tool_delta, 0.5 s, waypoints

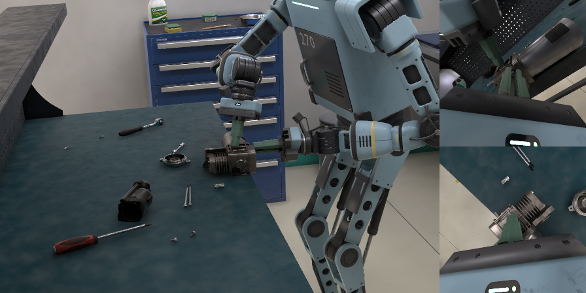R 11 607 1688, -21 90 -39, -90 -2 44, 0. L 75 636 1720, -100 0 -9, -6 81 59, 9. Base. Camera 697, -2 34 94, 100 5 0

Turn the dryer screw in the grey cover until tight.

R495501510500498500500 L499500500501501412515 B500500500
